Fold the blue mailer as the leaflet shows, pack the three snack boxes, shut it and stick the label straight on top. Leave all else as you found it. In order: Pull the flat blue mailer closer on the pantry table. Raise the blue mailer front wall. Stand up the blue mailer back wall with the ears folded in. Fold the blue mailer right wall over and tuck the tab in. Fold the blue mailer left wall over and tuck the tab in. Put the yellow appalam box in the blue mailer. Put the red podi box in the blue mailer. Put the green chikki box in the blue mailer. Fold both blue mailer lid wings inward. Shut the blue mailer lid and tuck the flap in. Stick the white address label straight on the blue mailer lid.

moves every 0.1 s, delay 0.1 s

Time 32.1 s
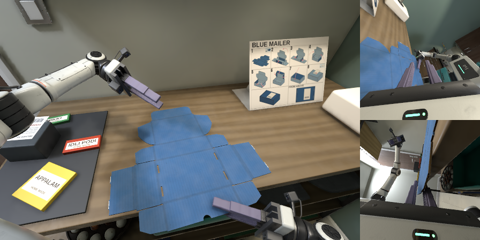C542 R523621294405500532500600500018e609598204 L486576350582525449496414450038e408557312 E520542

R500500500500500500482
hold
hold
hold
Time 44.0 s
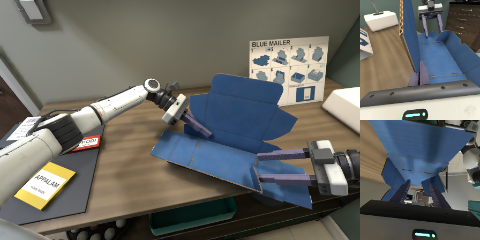C542 R557610316421553530464500407065e628561222 L529612351580550466463496407002e429573314 E520542

R494502503499505499500
R520502495499509500521
R540503489498513501500
R548502488497516502520
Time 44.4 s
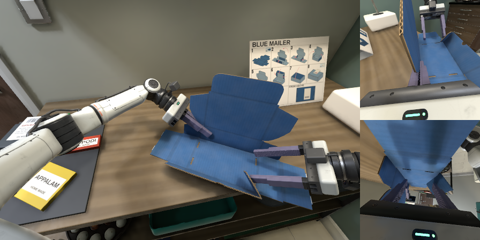C542 R561611316426554539453498412086e630560218 L529612351580550466463496407002e429573314 E520542

R547502490497516501500
R541502494498514499521e505487474
R527502505499506499500
R511501515501497500500
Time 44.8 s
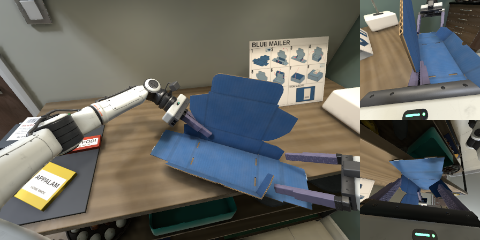C542 R578612313434556551437496423127e632556207 L529612351580550467464496407002e429573314 E520542

R490501517501492501500
R474500512500492501469
R474498499
R481499488499498500460
